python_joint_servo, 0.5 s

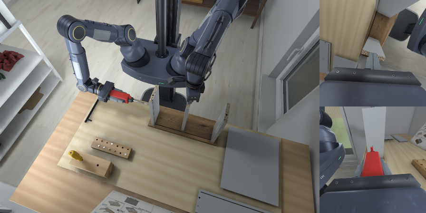R joints 4 48 -24 113 68 84 12, 386 -95 132, -1 98 -17, 100 1 2, 42. L joints 7 6 13 99 -22 77 -63, 401 263 292, 1 0 -100, -96 -28 -1, 0. Torso joints 559. Base. Camera 856 282 988, -48 -17 -86, -31 95 -2
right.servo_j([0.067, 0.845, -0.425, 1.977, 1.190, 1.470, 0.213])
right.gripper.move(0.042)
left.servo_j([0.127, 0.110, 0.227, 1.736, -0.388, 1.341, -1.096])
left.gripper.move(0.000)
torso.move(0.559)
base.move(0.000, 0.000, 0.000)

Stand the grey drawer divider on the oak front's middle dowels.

right.servo_j([0.068, 0.844, -0.426, 1.980, 1.189, 1.472, 0.209])
right.gripper.move(0.032)
left.servo_j([0.124, 0.098, 0.230, 1.741, -0.393, 1.342, -1.101])
left.gripper.move(0.005)
torso.move(0.560)
